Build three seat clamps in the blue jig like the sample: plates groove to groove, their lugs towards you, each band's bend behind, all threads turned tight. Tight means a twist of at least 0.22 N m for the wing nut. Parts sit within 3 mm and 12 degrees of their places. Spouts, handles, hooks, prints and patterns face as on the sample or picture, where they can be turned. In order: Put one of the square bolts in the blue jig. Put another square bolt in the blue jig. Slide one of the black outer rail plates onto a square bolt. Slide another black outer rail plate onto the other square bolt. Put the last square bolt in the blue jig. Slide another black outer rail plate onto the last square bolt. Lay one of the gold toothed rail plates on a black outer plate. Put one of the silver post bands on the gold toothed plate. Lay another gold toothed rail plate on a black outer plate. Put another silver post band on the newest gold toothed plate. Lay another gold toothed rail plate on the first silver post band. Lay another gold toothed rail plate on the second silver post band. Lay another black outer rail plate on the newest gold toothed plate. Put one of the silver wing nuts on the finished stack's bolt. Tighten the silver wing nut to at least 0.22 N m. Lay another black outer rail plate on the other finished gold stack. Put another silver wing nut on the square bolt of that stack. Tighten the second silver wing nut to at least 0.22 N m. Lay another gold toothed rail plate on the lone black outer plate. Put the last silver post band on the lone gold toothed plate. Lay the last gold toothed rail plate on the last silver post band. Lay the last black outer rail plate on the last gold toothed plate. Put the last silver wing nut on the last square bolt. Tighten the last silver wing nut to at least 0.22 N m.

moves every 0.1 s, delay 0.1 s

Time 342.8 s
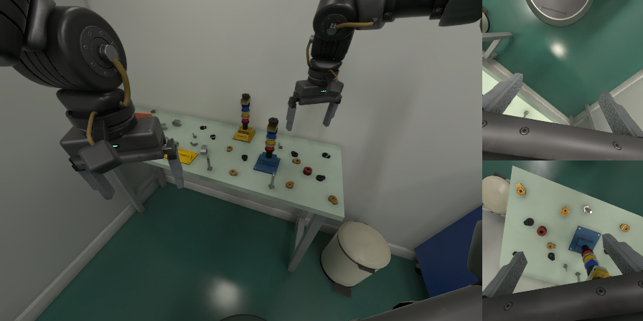C543 R550573366500600500402500479110e588496316 L457565300500600500402500479110e415469254

hold
R500498500 L500498500
R500494500e500494500 L500494500e500494500
R500489500e500488500 L500489500e500488501
R500483500e501483500 L500484500e500483501
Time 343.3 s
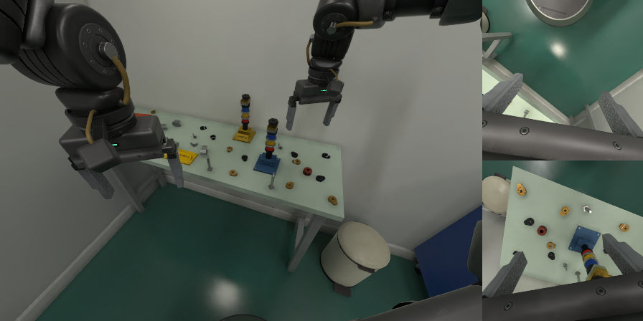C543 R550573366500600500402500479110e588497316 L457565300500600500402500479110e415470254

R500479499e500480500 L500479499e500480499
R500475499e499478499 L500475500e500478497
R500475500e499478499 L500475500e500479498
R500477500e499479499 L500477499e499480499
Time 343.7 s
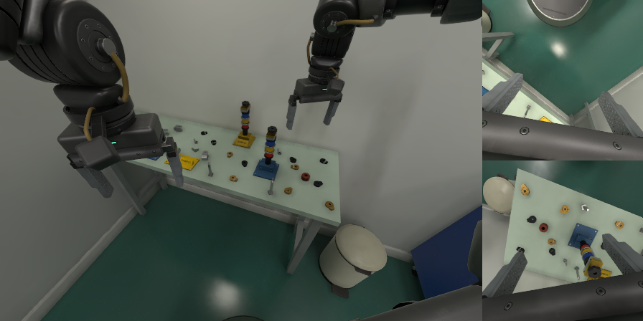C543 R550571366500600500402500479110e587496316 L457564300500600500402500479110e415470253

R500481500e500480500 L500481500e500480500
R500481500e500480500 L500481500e500480500
R500481500e500481501 L500481500e500480501
R500480500e500480500 L500480500e500480500
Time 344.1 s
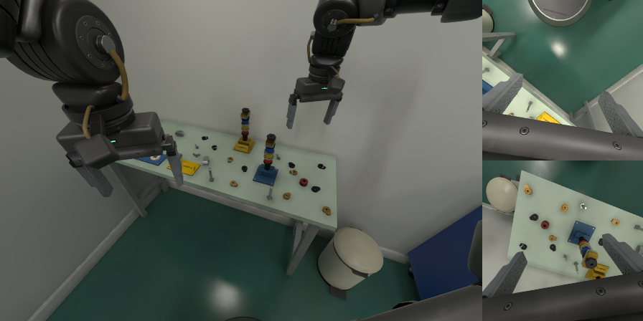C543 R550571366500600500402500479110e587496316 L457563300500600500402500479110e415470253

R500479500e500480500 L500479499e500480500
R500480499e500480500 L500480499e500480500
R500481499e500480500 L499481500e500480500
R500480500e500480500 L500481500e500480500
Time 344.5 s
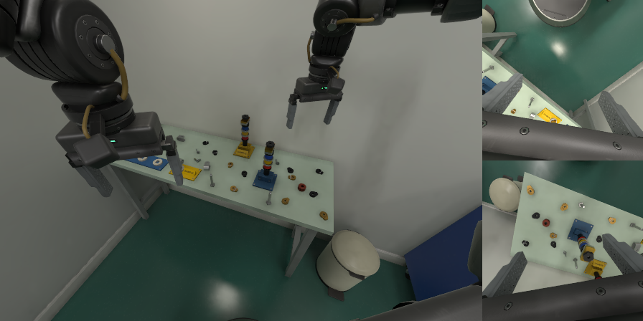C543 R550571366500600500402500479110e587496316 L457563300500600500402500479110e415470253

R500480500e500480500 L500480500e500480500
R500481500e500481500 L500480500e500480501
R500480500e500480500 L500480500e500480501
R500479500e500480500 L500480500e500480500
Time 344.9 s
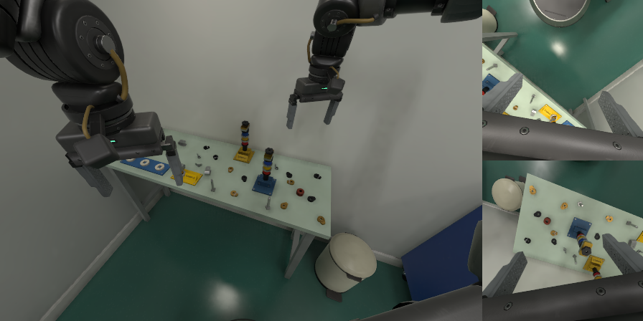C543 R550571366500600500402500479110e587496316 L457564300500600500402500479110e415470253

R500480500e500480500 L500481500e500480500
R499482500e500481501 L500481499e500480501
R500484500e501481502 L500483499e500480503
R500488499e502485502 L500488500e500484504
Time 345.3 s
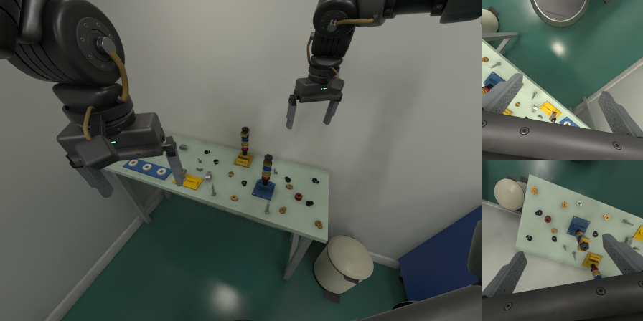C543 R550572366500600500402500479110e587496316 L457564300500600500402500479110e415470253

R500494500 Le500492502
hold
hold
hold
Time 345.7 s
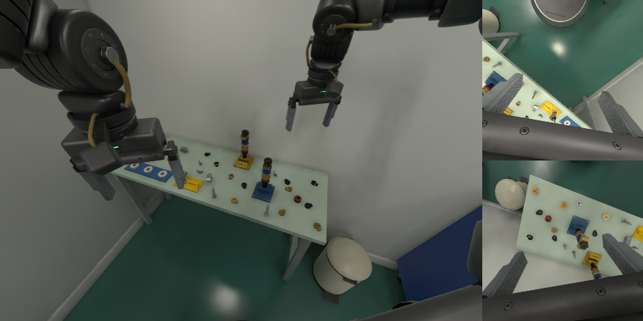C543 R550573366500600500402500479110e588496317 L457566300500600500402500479110e415469254

hold
R500499499 L498511506501498496460e483511515
L497525513502497492460e466525531
L497538517503496489460e461534538
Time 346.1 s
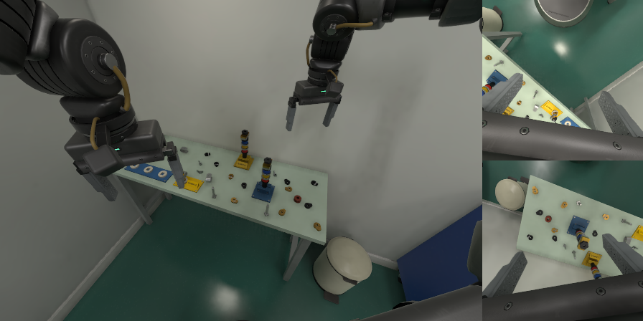C542 R550573366500600500402500479110e587496317 L457569303504600501403504477110e411471257

L499547518503495487500e465538536
L505549515503495486460e470539533
L511548509503495485460e473541531
L516546504503494484464e470549531
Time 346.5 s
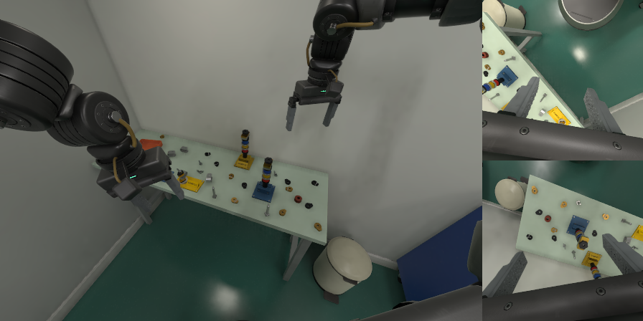C543 R550573366500600500402500479110e588496316 L458589309523597506407524471059e398487272

L519544501502493483500e469557529
L520540499502492483500e474556524
L520535498502491484500e481551519
L522530496501490484500e485550516
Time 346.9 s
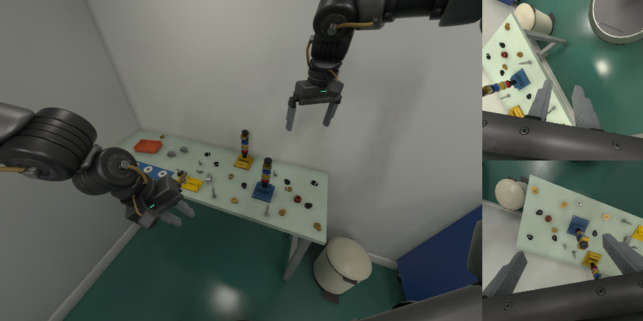C543 R550573366500600500402500479110e588496316 L466608309545588513420546462030e385510285

L523525494500489484500e485550512
L524522494500487483500e486553509
L523520495499485482500e487556506
L520516495498484483500e487555502
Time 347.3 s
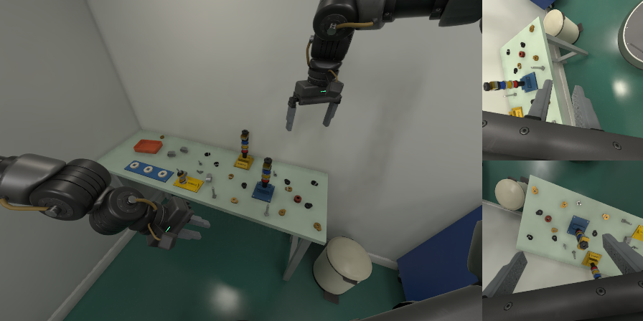C543 R550573366500600500402500479110e588496317 L476619308562575523442563449030e379532291

L516512497498483484500
L513509498497482485500
L510507499496480485500
L505508500495479486500
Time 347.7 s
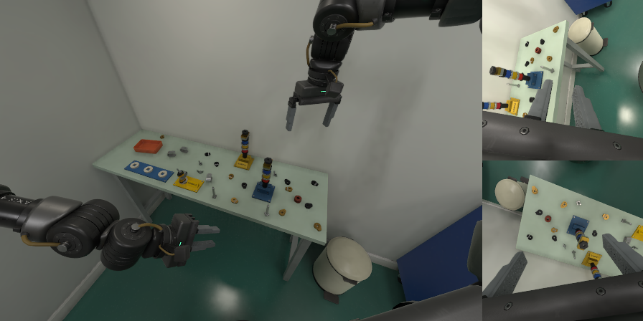C543 R550573366500600500402500479110e588496316 L483625306570559540478571433030e373562289

L500508501494478487500
L494509502493476487500e494558475
L490511502491474487500e496561469
L487511501491477490500
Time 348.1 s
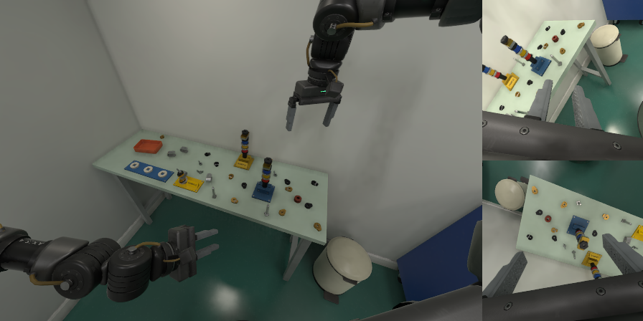C543 R550573366500600500402500479110e588496316 L482629307564552556513565425030e371581283

L487510500493481493500
L488510500493483494500e501556453
L486512499492483494500e505563437
L481513498492482494500e511561429
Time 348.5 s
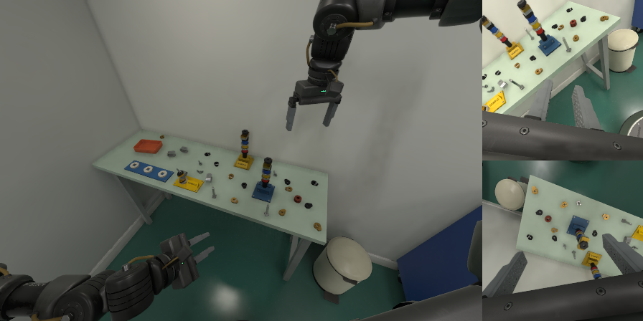C543 R550573366500600500402500479110e588496316 L476634307552553567542552426030e370604266

L479515496491481495500e521557427
L479516495491481495500e530552427
L476519493489479495500e541548422
L473521490488478495500e550541423
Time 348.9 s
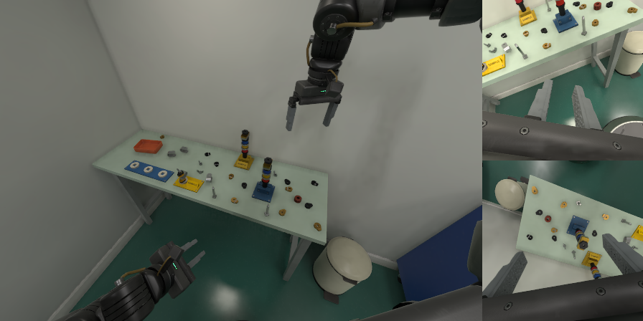C543 R550573366500600500402500479110e588496317 L467641305537560571566537434030e378628237

L470524487487476495500e558534426
L465528479484473495500e564525431
L458535469480468494500e545511444
L458537462478466494500e512497464
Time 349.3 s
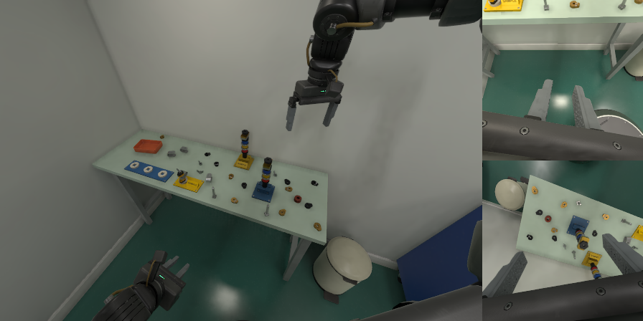C543 R550573366500600500402500479110e588496316 L453653296515574565589518459030e400641205

L458538456478465494500e502492468
L461538449477464494500
L467537442476463493500
L475534438477461492500
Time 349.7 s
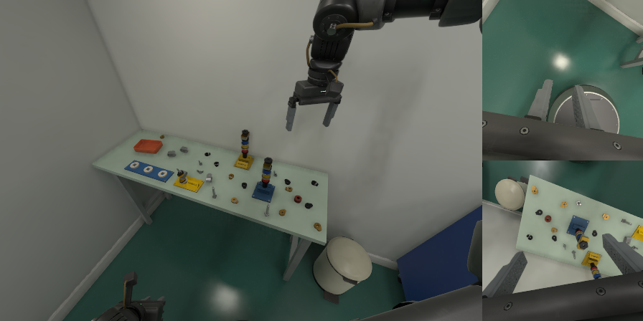C543 R550573366500600500402500479110e588496316 L435670275495592538600503507030e405639188

L483532438477460491500
L493527450481465491500
L502520466486471491500
L505512483492481494500
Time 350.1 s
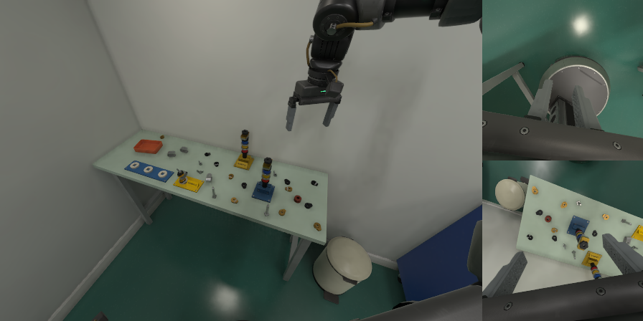C543 R550573366500600500402500479110e588496317 L428683251497600505582500558030e416635173

L504505495497492498500
hold
hold
hold
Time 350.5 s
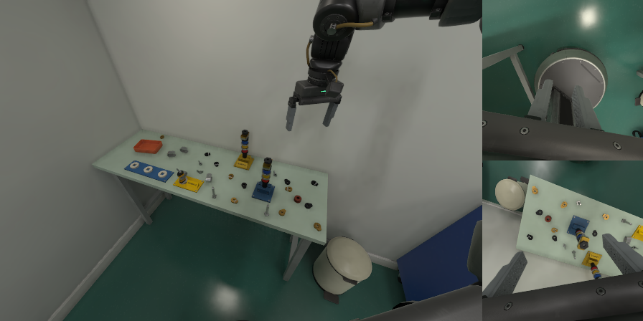C543 R550573366500600500402500479110e588496316 L429685247500600500574500567030e422636171

hold
hold
L501500501
L500500501
hold
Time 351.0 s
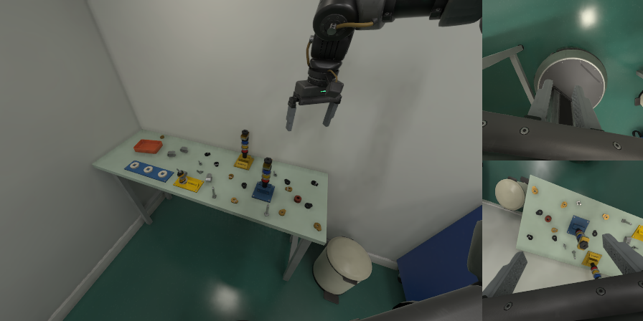C543 R550573366500600500402500479110e588496317 L430685248500600500574500567030e422636171

hold
hold
B500500504
B500500513
B500500526
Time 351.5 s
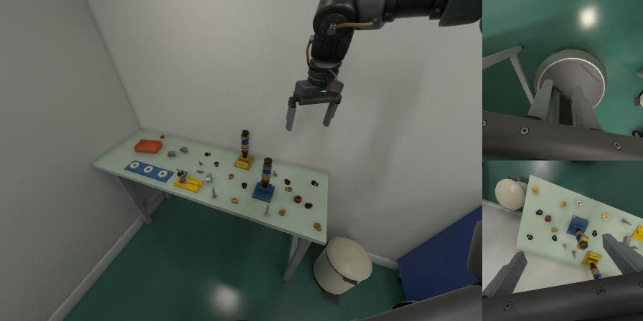C543 R550573366500600500402500479110e588496317 L429685248500600500574500567030e422636171

R498500500 B500500539
B500500550
R498499500 B500500559
R498499500 B500500566
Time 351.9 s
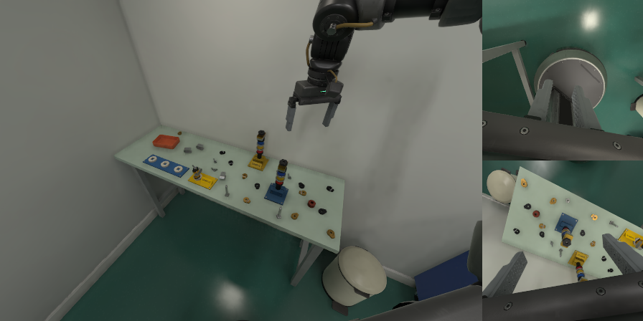C543 R550573366500600500402500479110e588496317 L429685248500600500574500567030e422636171

L500500499 B500500572
B500500574
B500500574
R500500500 B500500573
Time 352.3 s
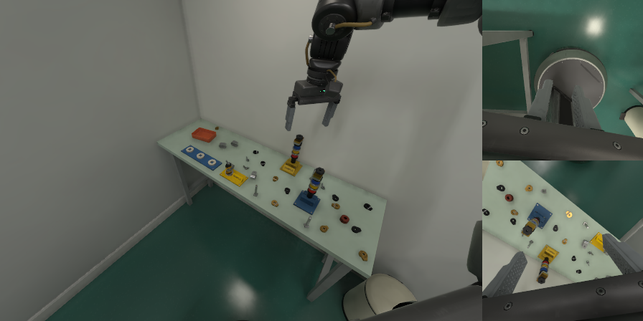C543 R549573366500600500402500479110e587496317 L430685248500600500574500567030e422636171

B500500566
B500500561
B500500550
B500500541
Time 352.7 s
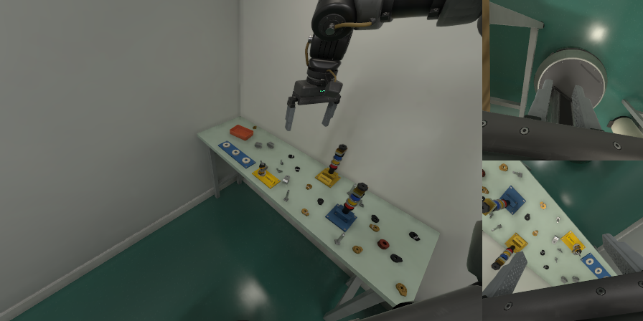C543 R549573367500600500402500479110e586496318 L430685248500600500574500567030e423636170

R502500499 B500500529
B500500516
R503500500 L501499501 B501500505
R502500500 B506500499
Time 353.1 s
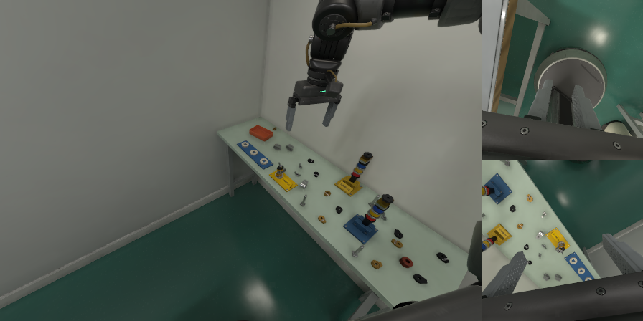C543 R550573366500600500402500479110e588496317 L430685248500600500574500567030e423636171

B513500499
B521500499
B527500499
B534500500
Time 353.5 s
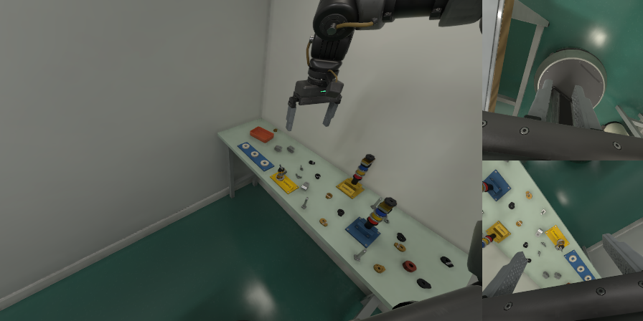C542 R550573367500600500402500479110e587496318 L429685248500600500574500567030e422636173

B541500500
B547500500
B551500499
B556500499
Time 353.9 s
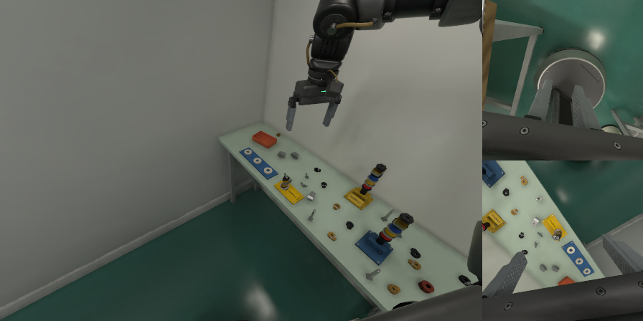C542 R550573367500600500402500479110e588496317 L430685248500600500574500567030e422636172

B560500499
B564500500
B567500500
B570500500
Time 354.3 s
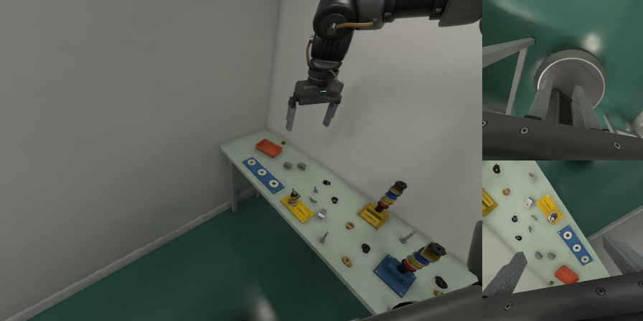C542 R550573366500600500402500479110e588496317 L430685248500600500574500567030e422636172

B571500499
B571500499
B570500499
B569500499
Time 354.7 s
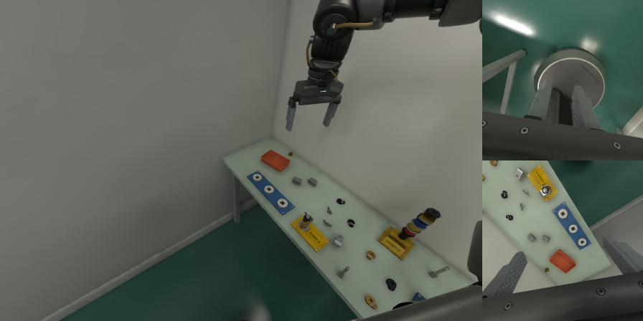C543 R550573366500600500402500479110e588496316 L430685248500600500574500567030e422636171

B569500499
B565500500
B562500500
L500500499 B559500500
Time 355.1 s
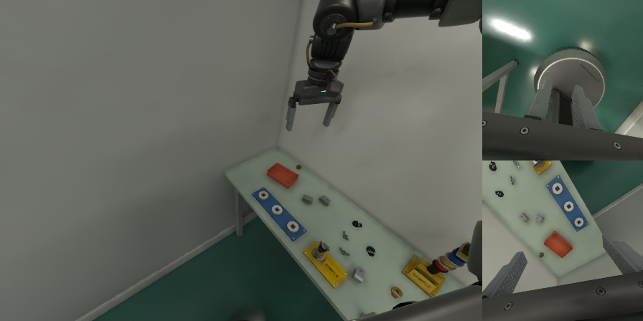C543 R550573366500600500402500479110e588496316 L430685248500600500574500567030e422636171

B555500499
B550500499
B544500500
B538500500
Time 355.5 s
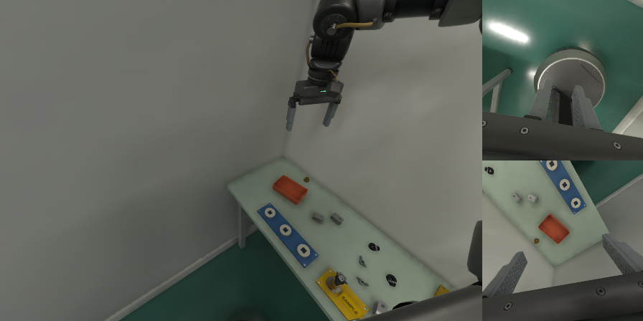C543 R550573366500600500402500479110e587496318 L430685248500600500574500567030e422636173

B531500500
B525500500
B518500500
B511500500
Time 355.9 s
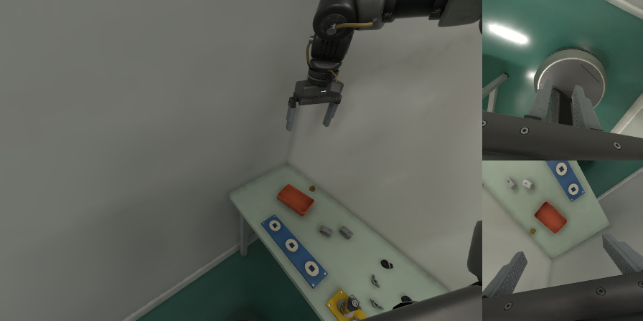C543 R550573366500600500402500479110e588496316 L430685248500600500574500567030e422636171

B504500499
B500500493
B500500481
R502499498 B500500468
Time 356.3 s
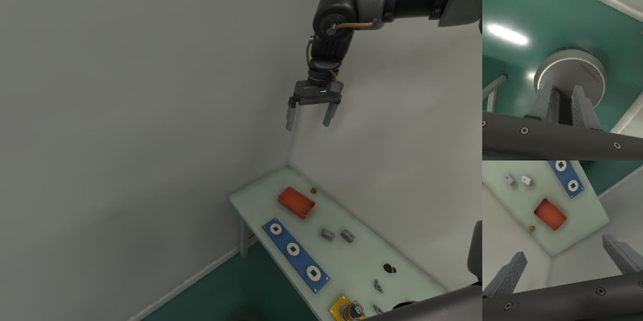C543 R550573366500600500402500479110e589496316 L430685248500600500574500567030e422636172

B500500457
B500500448
L501500501 B500500438
R501499499 B500500432
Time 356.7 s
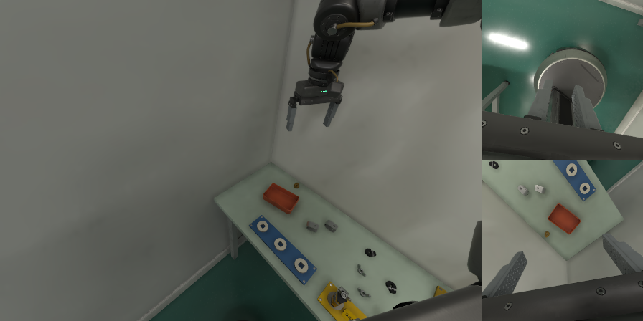C543 R550573366500600500402500479110e588496316 L430685248500600500574500567030e422636171

B500500429
R501500499 B500500426
B500500424
B500500426
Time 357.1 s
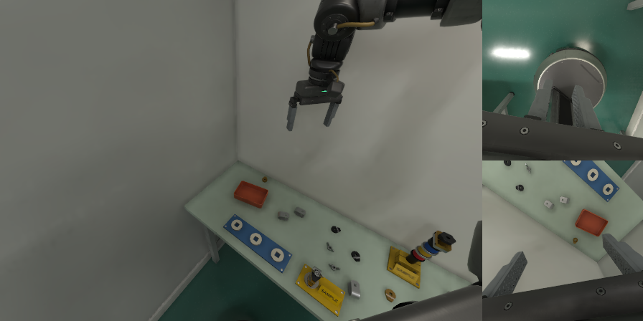C543 R550573366500600500402500479110e588496316 L430685248500600500574500567030e422636172

B500500430
B500500435
B500500443
B500500452
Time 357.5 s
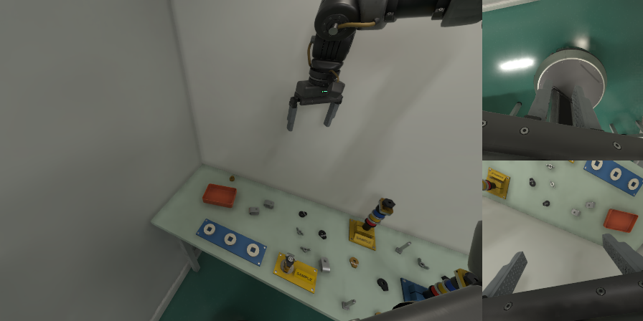C543 R550573366500600500402500479110e588496316 L430685248500600500574500567030e422636172

B500500464
R498500501 B500500476
L499500499 B500500488
R497499500
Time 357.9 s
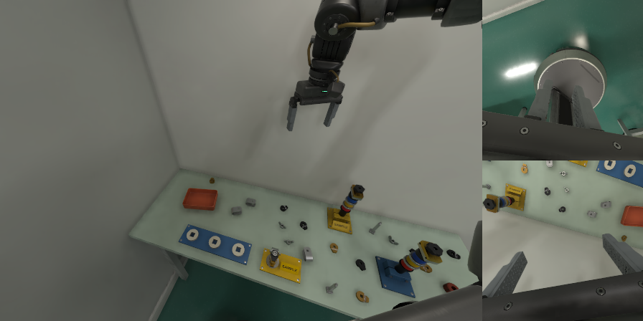C543 R550573366500600500402500479110e588496316 L430685248500600500574500567030e422636172

hold
hold
hold
R501502498500498500460
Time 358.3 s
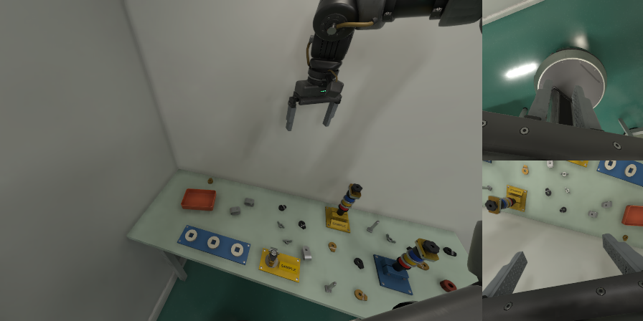C543 R550573366500600500402500479110e588496317 L430685248500600500574500567030e422636172

R503510491501490500460
R506521482503481501460
R509532472504471502460
R512540464504463503460
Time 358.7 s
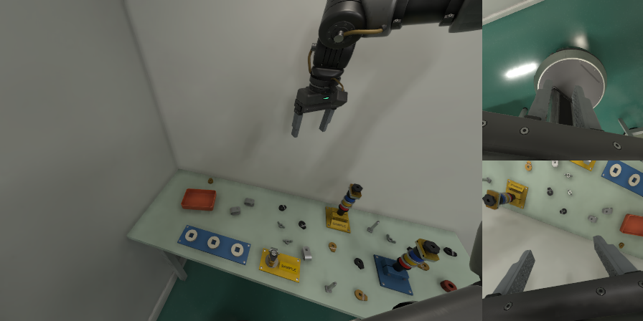C543 R551578362500600502407500464079e594498315 L430685248500600500574500567030e423636171

R513544461504460504464e548531494
R512544461503460505500e547540495
R511544461503460505500e543542494
R511544460502460505500e539542492
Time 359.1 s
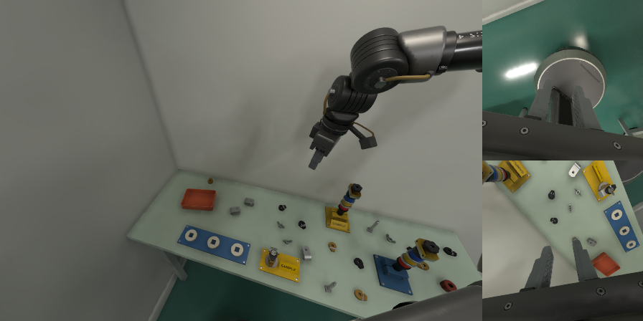C543 R556596346491599506442500418029e614511313 L430685248500600500574500567030e422636172

R511544459501459505500e536544491
R512545458500459506500e531544489
R512543459500460506500e525539488
R512544458499459506500e522541488
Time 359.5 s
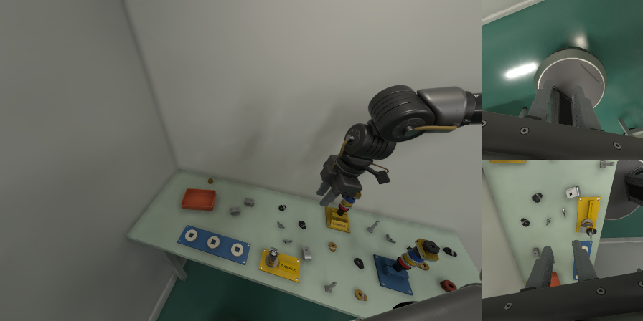C543 R562619326480598498508500400029e632534308 L430685248500600500574500567030e422636172

R512544457498459505500e517539491
R513544457497459505500e509532495
R514544457496459504500e504532500
R514544458496459504500
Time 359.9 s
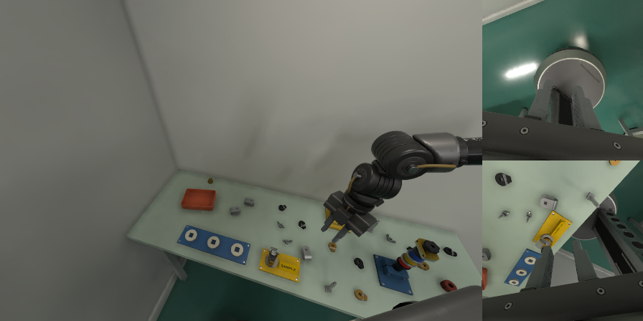C543 R567636309478596484559500419029e637546305 L430685248500600500574500567030e422636172

R514544460496460504500
R514543465496462503500e487532513
R510537475497470501500e486529514
R505528486498480501500
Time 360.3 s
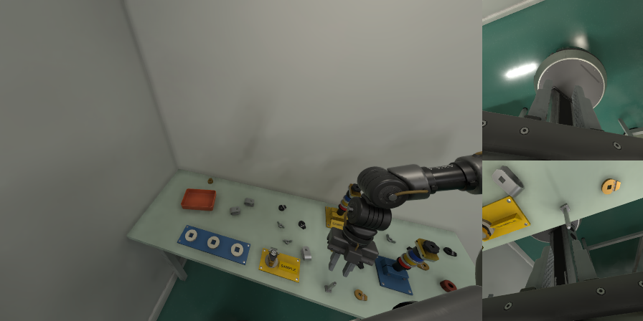C543 R573655292488594467594500467029e634560309 L430685248500600500574500567030e422636172

R502515494499490500500
R501504499
R500500500500500500500
hold
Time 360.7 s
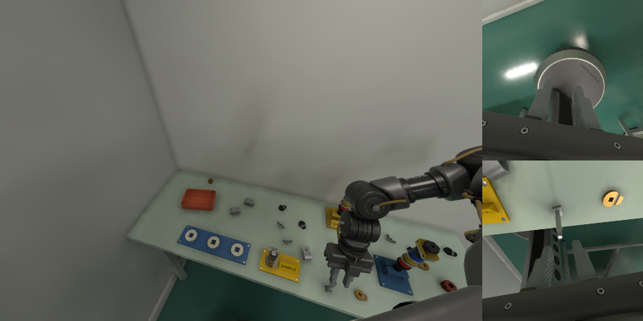C543 R575663288495593463599500485029e630566312 L430685248500600500574500567030e422636171

R500502501
R500512502
R499523501
R499529500
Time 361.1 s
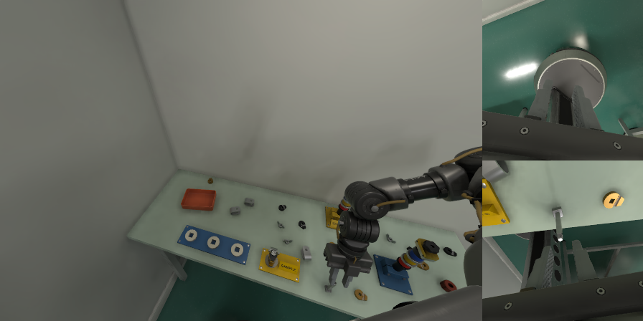C543 R575665288494593463599500485029e629567313 L430685248500600500574500567030e422636172

R500530500
R500523500
R500516500500501500472
R500508500
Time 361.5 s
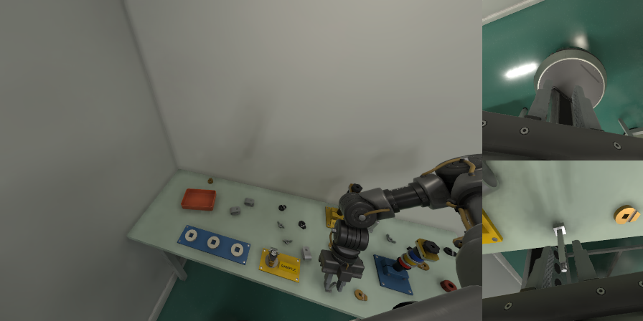C543 R575678288494593462599500485029e626576314 L430685248500600500574500567030e422636171

R500503500
hold
hold
hold
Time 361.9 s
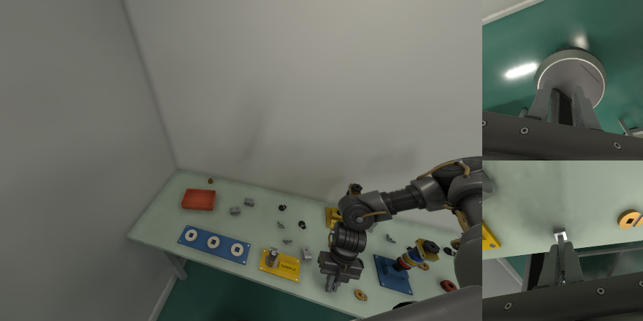C543 R575680288494593463599500484008e626576314 L430685248500600500574500567030e422636172

hold
R499484500500503500500
R499466500500507500500e513477494
R499449500500512500500e521466487
R497439500500517500500
